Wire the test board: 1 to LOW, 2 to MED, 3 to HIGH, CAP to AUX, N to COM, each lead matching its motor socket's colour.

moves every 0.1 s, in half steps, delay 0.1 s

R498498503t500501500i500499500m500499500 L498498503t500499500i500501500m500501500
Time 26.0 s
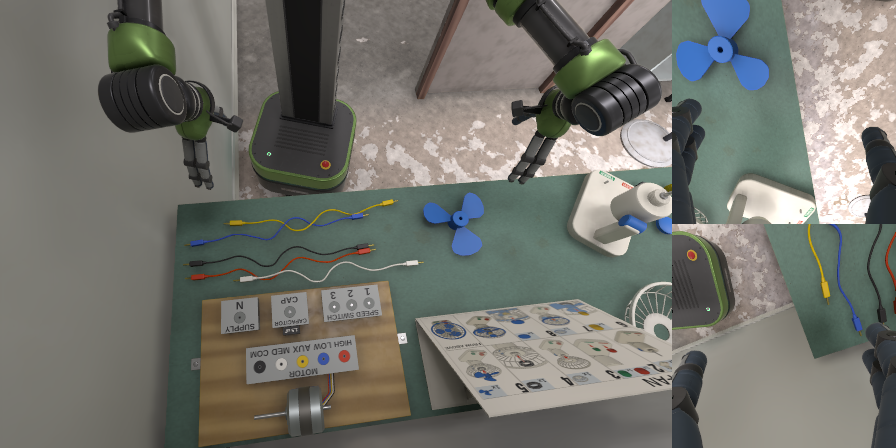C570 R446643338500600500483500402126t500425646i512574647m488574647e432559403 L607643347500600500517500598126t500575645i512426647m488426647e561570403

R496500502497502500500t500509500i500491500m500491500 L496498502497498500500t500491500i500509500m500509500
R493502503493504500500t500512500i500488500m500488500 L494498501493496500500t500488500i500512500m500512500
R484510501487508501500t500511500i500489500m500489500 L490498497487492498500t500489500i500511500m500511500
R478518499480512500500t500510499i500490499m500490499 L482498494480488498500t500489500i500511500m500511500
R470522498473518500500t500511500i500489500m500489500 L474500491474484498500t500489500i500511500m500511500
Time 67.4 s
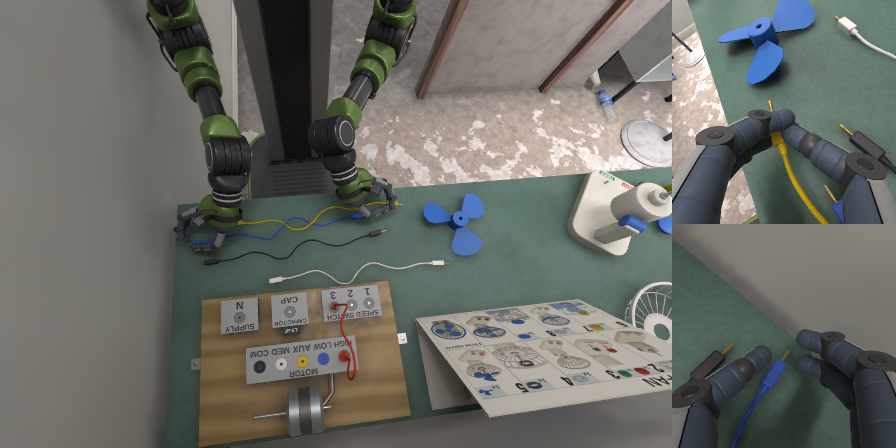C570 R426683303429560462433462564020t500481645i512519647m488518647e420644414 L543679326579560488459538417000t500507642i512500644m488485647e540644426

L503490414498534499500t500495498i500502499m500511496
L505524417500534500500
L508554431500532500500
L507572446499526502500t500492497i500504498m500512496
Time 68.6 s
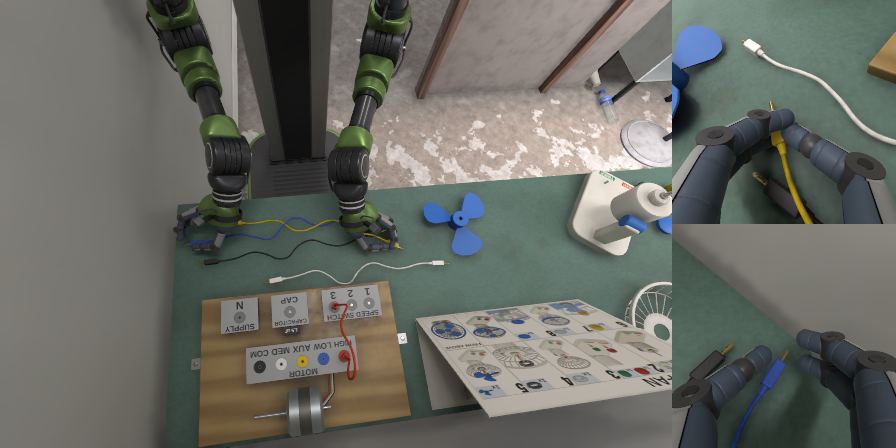C570 R426683303429560462433462564020t500481645i512519647m488518647e420644415 L544691305572560465436537433000t500507642i512499644m488485647e537645420

Lt500489495i500507497m500516494
Lt500487493i500508495m500519492
Lt500494497i500504498m500510497
Lt500501500i500499500m500501500
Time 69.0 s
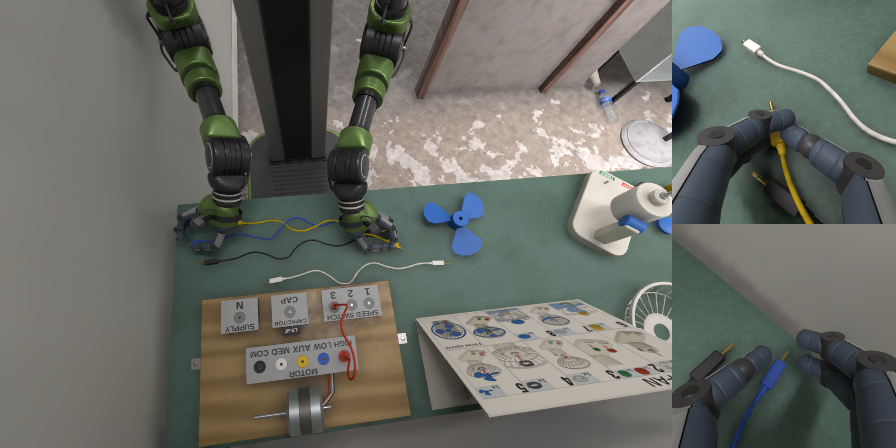C570 R426683303429560462433462564020t500481645i512519647m488518647e420644414 L544691305572560465436538433000t500505642i512500643m488485647e537645420

Lt500502501i500498501m500499500
Lt500503501i500496501m500497500
Lt500504500i500495500m500496500
L502502504t500507501i500488501m500494500
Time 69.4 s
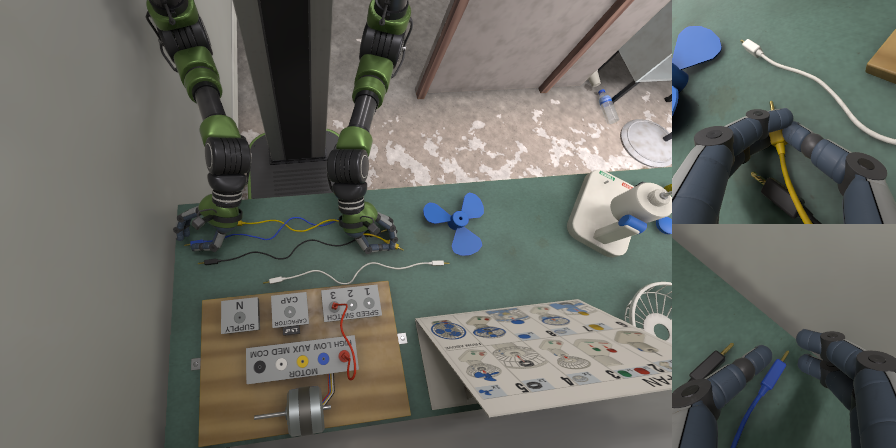C570 R426683303429560462433462564020t500481645i512519647m488518647e420644414 L544691305572560465436537433001t500508643i512498644m488483647e537645420

Lt500509502i500487502
Lt500512503i500489502m500498499
Lt500513504i500493501m500503499
Lt500514505i500496501
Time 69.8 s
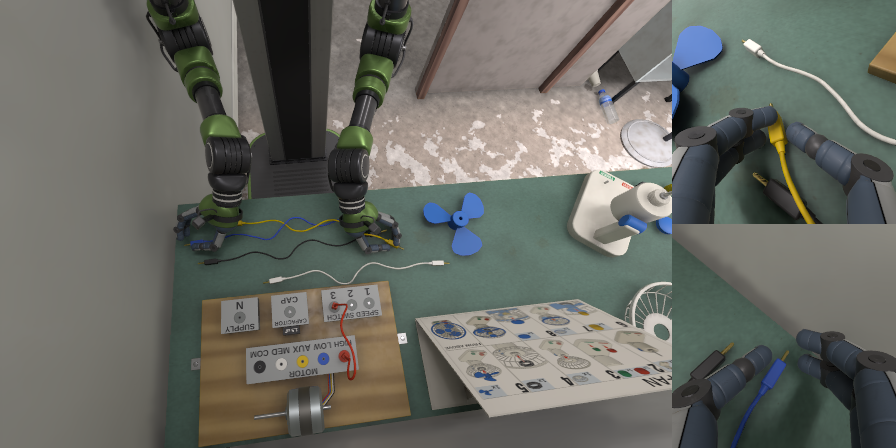C570 R426683303429560462433462564020t500481645i512519647m488518647e420644414 L544691305572560465436537433013t500511642i512485646m488478647e537645420

Lt500515504m500503500
Lt500516504
R500500500 Lt500516504
Lt500516504
L499506502t500517504
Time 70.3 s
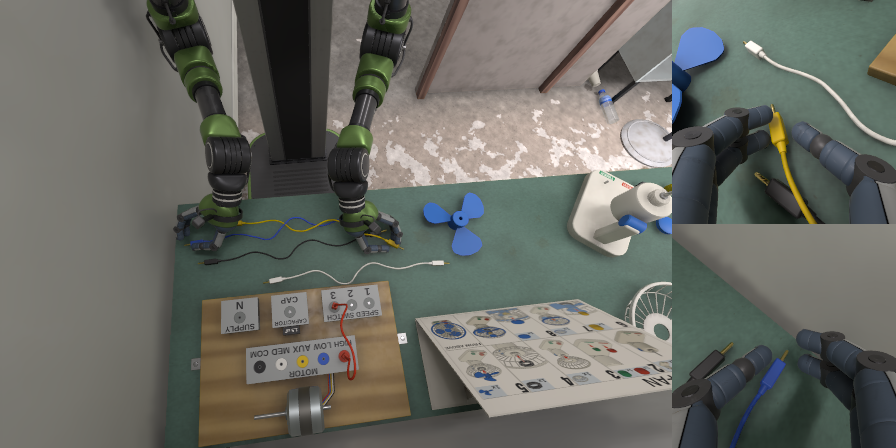C570 R426683303429560462433462564020t500481645i512519647m488518647e420644414 L544690305572560465436537433016t500515644i512482647m488482647e537645420

L499502502t500517505
L498496503502498501500t500517505
L495488506502496501500t500517504
L485478514502490501500
L471472526502484501500
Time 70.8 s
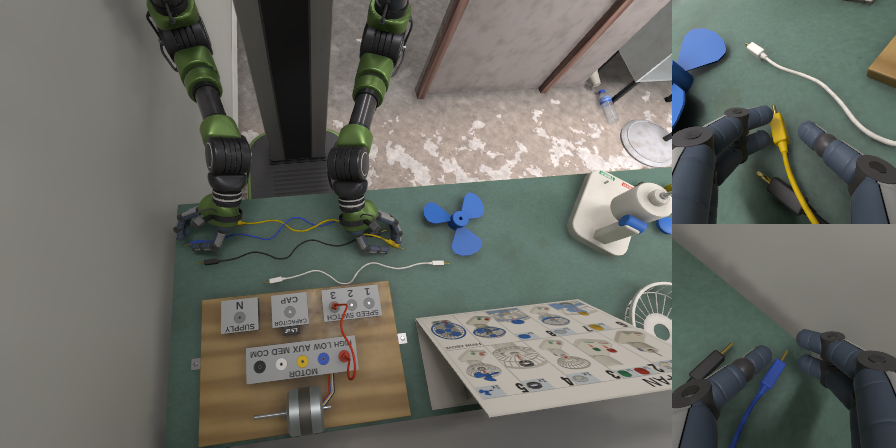C570 R426683303429560462433462564020t500481645i512519647m488518647e420644414 L544689305572560465437537432023t500522647i512482647m488482647e537645420

L452468542501474498500t500505501
L435472559500466500500t500492499
L424480568500460500500t500488497
L424488568500460500500t500488497
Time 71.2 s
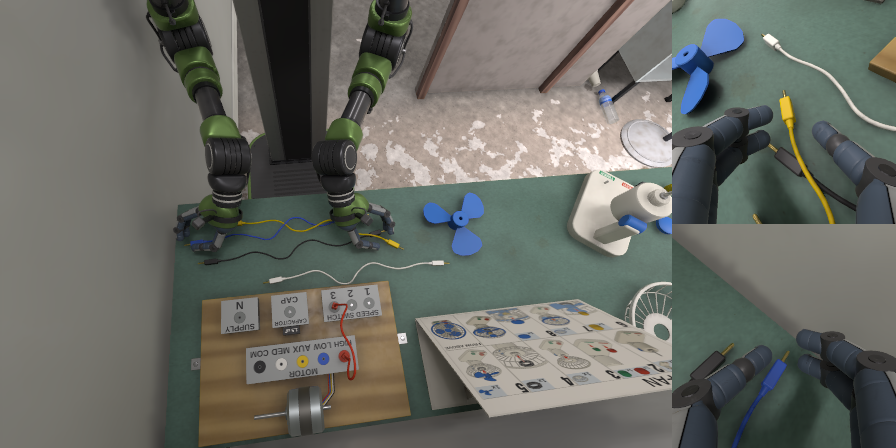C570 R426683302429560462433462564020t500481645i512519647m488518647e420644414 L538685311576560474445538426032t500531648i512482647m488482647e537645419

L436494558500466500500
L453496545500474500500
L469498529500482500500
hold
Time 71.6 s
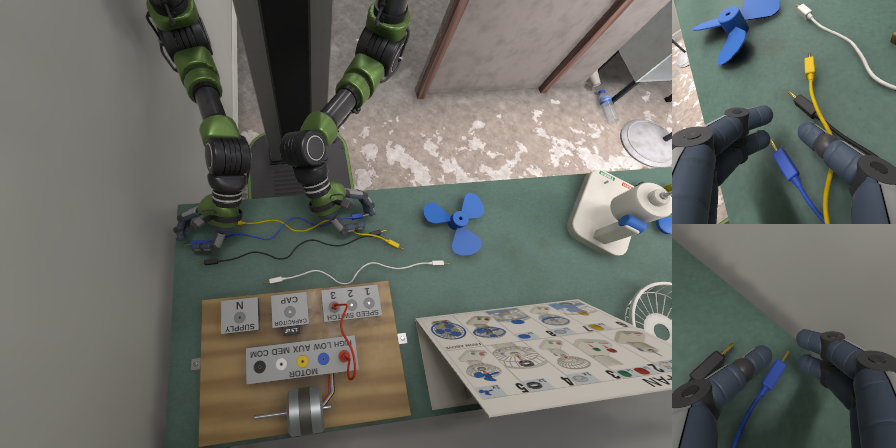C570 R426683302429560462433462564020t500481645i512519647m488518647e420644414 L526683321579560490461537416021t500520645i512482647m488482647e535645414

hold
hold
hold
R505506504500498500500 L498506503500504500500
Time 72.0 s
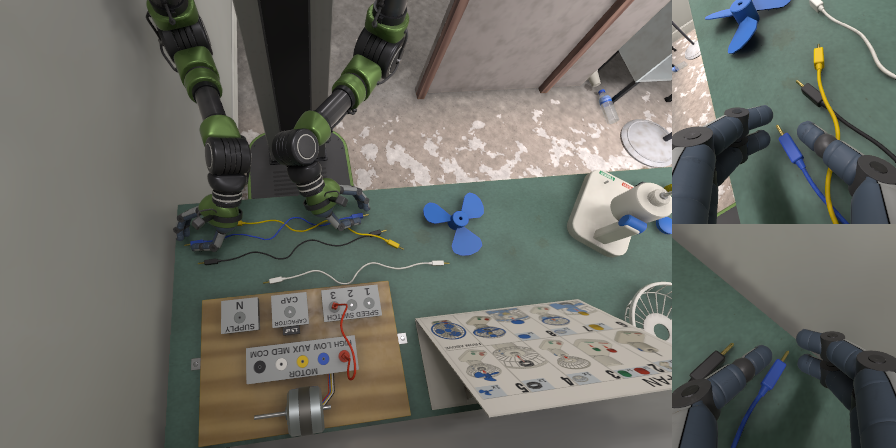C570 R426683303429560462433462564020t500481645i512519647m488518647e420644414 L525683322579560493464537415021t500520645i512482647m488482647e534645414

R508514506500494500500 L494516505500506500500
R514526508500492500500 L488526506500510500500
R516532509498490499500 L488534506500512500500
R513536507 L491536506
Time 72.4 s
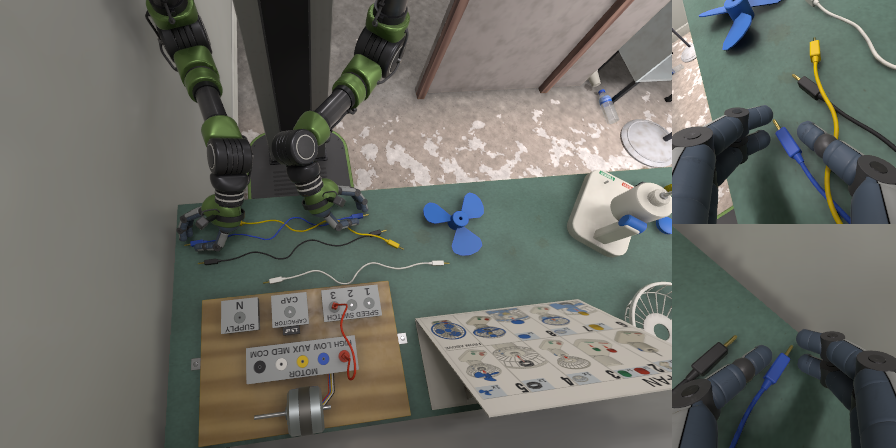C570 R427685303431560460432462562020t500481645i512519647m488518647e419643415 L524686323579560490461538416021t500520645i512482647m488482647e535645414

R508534506500494500500 L495534504
R502528504 L496526502
R500522503 L499522502
Rt500498501
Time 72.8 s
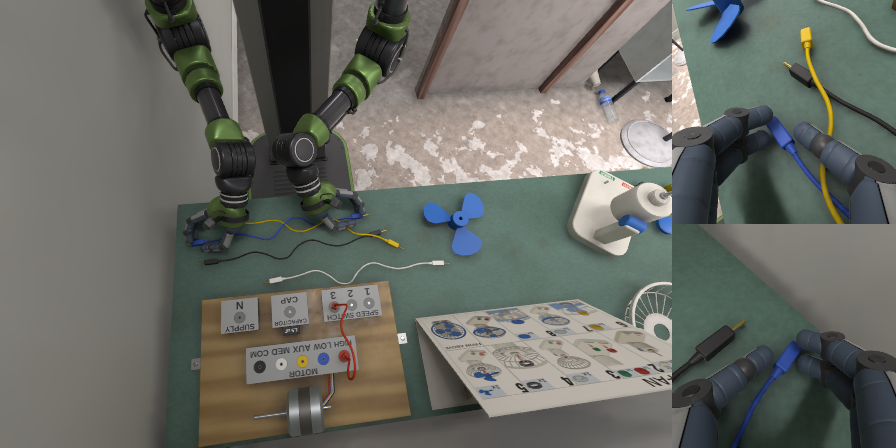C570 R429690303432559457430463561018t500483644i512519647m488518647e419643416 L523690322579560487458537417017t500516644i512482647m488482647e535645415

Rt500502501i500495500m500495500 Lt500499502i500505500m500505500
L501516508
R497514508t500501502i500495500m500495500 Lt500500502i500505500m500505500
Rt500496502i500495500m500499500 Lt500505502i500505500m500501500
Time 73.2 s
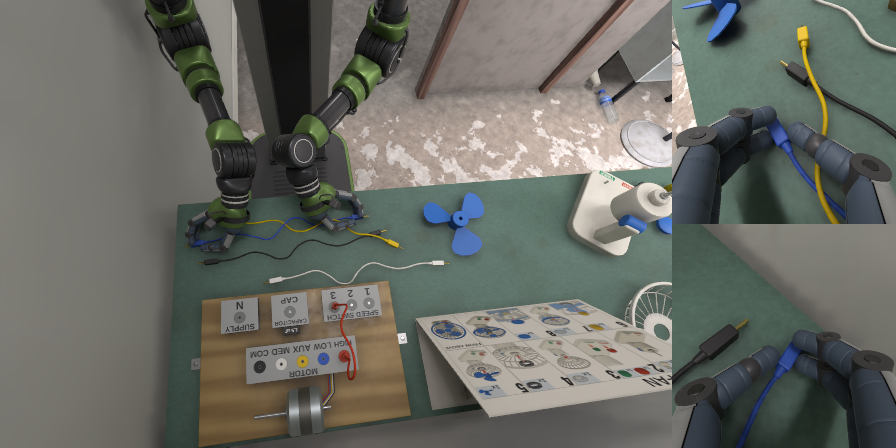C570 R429690303432559457429464561010t500488644i512515647m488516647e419643416 L522690322579560486458536417009t500511644i512486647m488484647e535645414

Ri500495500 Li500505500
Ri500495500 Li500505500m500500499
Ri500495500 Li500505500
Ri500495500 Li500505500
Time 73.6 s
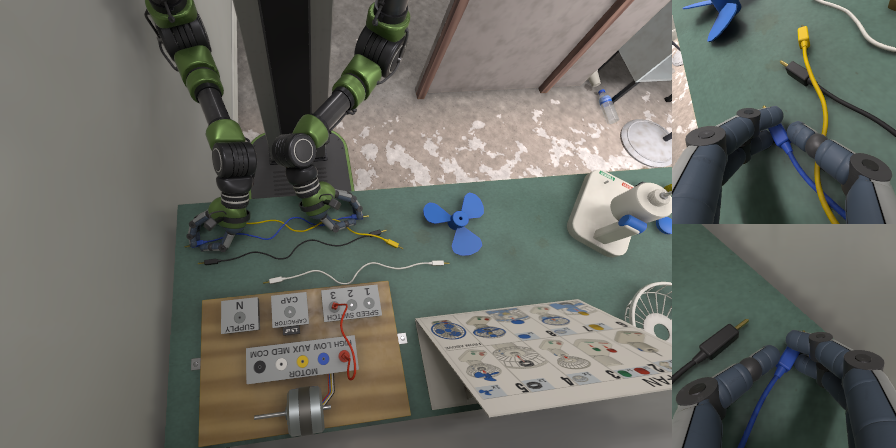C570 R429690303432559456429464561008t500488644i512510647m488516647e419643416 L522690322579560486458536417007t500511644i512491647m488484647e535645415

Rt500497501i500499499m500498499 Li500505500
Rt500506498i500494497m500491497 Li500506500
Rt500515493i500488494m500484494 Lt500504502i500501500
Rt500520489i500484491m500480491 Lt500495498i500507496m500508497
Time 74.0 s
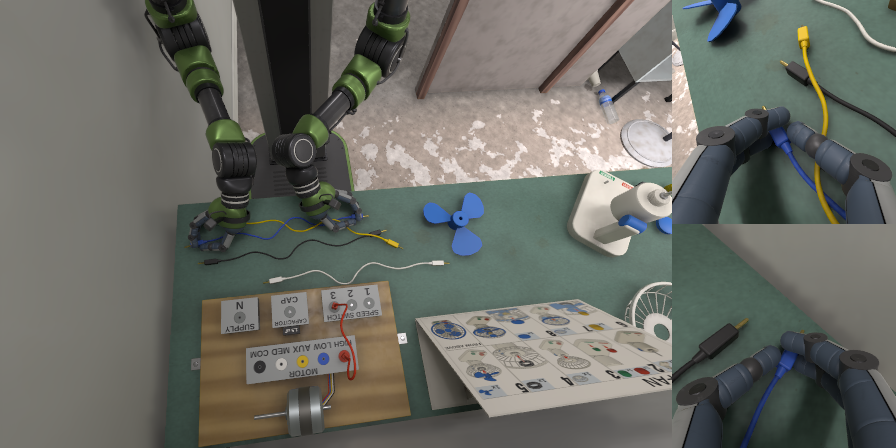C570 R429691303432559457429463561003t500490643i512505645m488514646e419643416 L522690322579560486458536417004t500511643i512497647m488483647e535645415

Rt500517490i500487493 Lt500486493i500513492m500515494
Rt500515492m500479491 Lt500481490i500517490m500520492
Rm500480491
Rt500513494
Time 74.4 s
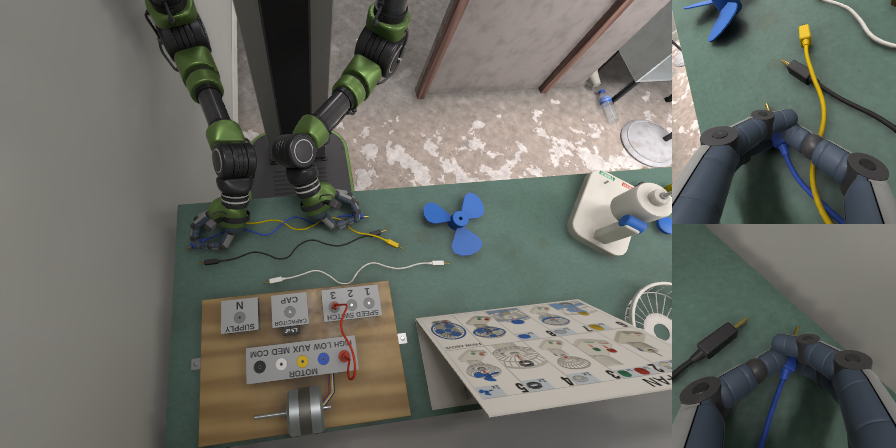C570 R429691303432559457430462560000t500494641i512499642m488514646e419643416 L522691322579560487458537417000t500506641i512502644m488485645e535645415

Li500512493
hold
hold
R497502508m500479491 L501506508
R497492508 L502498511
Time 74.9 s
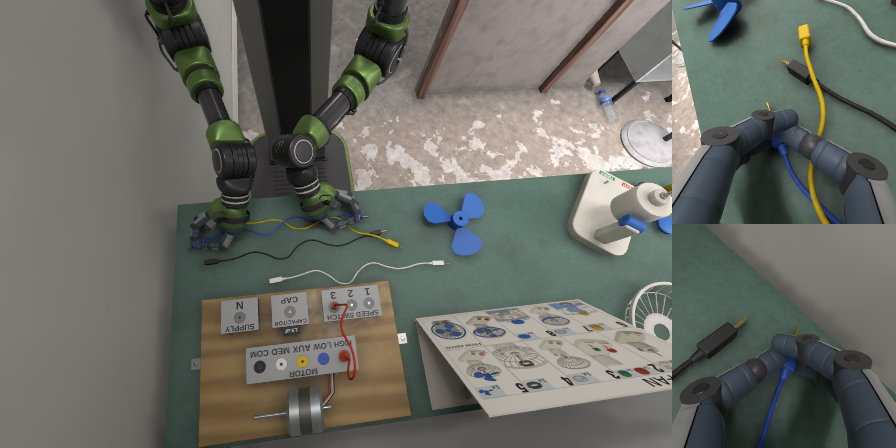C570 R429691303432559457430462560000t500494641i512499642m488514646e419643416 L522691322579560487458538418000t500506641i512502644m488485645e535645414

R497472510 L500488520
R497448510500502497500 L501476530
R499432509498506496500t500509497i500495498m500483493 L499460536t500487494i500510494m500517493
R500428507496512492500t500503500i500499500m500487495 L498450540498498503500t500493497i500506497m500512495
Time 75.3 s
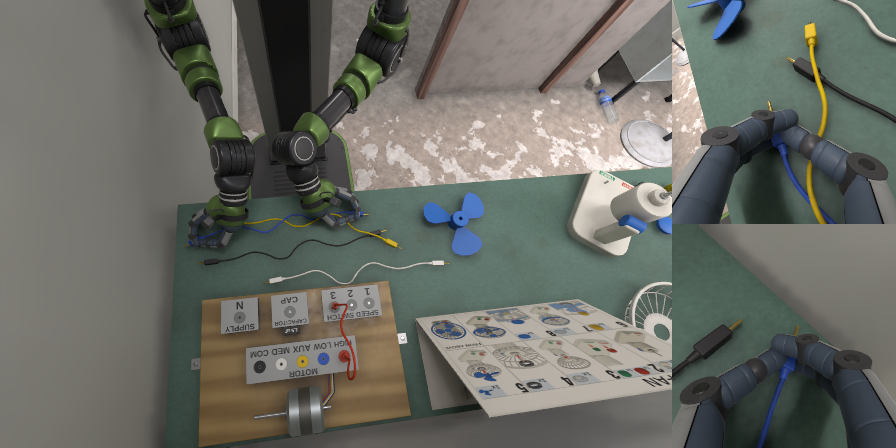C570 R429688304432560458430462560000t500493641i512499642m488514646e418643417 L522690325579560488458538418000t500506641i512502644m488485646e536645416

R501440498494520488500t500501501i500501501m500489496 L499446536496496505500t500497500i500502499m500508497
R503452490491526481500t500503499 L500446527494492508500
R505466484489532477500t500505499i500499500m500488496 L502452514491486513500
R504476481489536475500 L505460504487480518500i500504498m500509497
